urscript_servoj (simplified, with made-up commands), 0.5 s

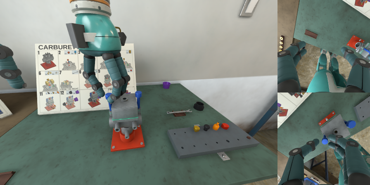R joints 91 28 -69 95 -94 93 30, 405 33 174, 0 0 -100, -56 -83 0, 23, tips 0 -21 146, 12 20 147, -12 19 146. L joints 85 79 -67 125 -81 87 -5, 369 239 221, 0 -1 -100, 35 -94 1, 95, tips 0 56 146, 12 -55 147, -12 -56 147. Torso joints 481. Base. Head -9 29. Camera 198 -14 284, 87 -13 -48, -15 -99 0
right: servoj([1.5928, 0.4840, -1.2015, 1.6656, -1.6373, 1.6252, 0.5152])
right: rq_move(208)
right: set_thumb([0.000, -0.021, 0.146])
right: set_index([0.012, 0.020, 0.147])
right: set_middle([-0.012, 0.019, 0.146])
left: servoj([1.4835, 1.3789, -1.1617, 2.1733, -1.4147, 1.5237, -0.0803])
left: rq_move(64)
left: set_thumb([0.000, 0.056, 0.146])
left: set_index([0.012, -0.055, 0.147])
left: set_middle([-0.012, -0.056, 0.147])
set_torso([0.481])
set_base([0.000, 0.000, 0.0000])
set_head([-0.1498, 0.4999])

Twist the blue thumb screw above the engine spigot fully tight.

right: servoj([1.6114, 0.4897, -1.2252, 1.6694, -1.6161, 1.6064, -0.6093])
right: set_index([0.012, 0.020, 0.146])
set_base([0.000, 0.000, 0.0002])
set_head([-0.1472, 0.4990])
